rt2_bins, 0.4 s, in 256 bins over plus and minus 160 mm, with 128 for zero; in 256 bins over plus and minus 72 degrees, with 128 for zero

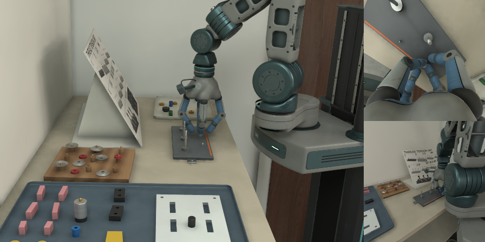R 339 -64 37, 0 0 -100, -31 -95 0, 0, tips 0 -8 157, 26 0 157, 0 11 158, -26 0 157. Base. Camera 872 1170 504, -34 -89 -32, -94 34 4

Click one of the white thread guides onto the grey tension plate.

0 128 128 132 128 128 128 202 128 114 128 128 128 128 128 139 128 128 128 128 128 128 128
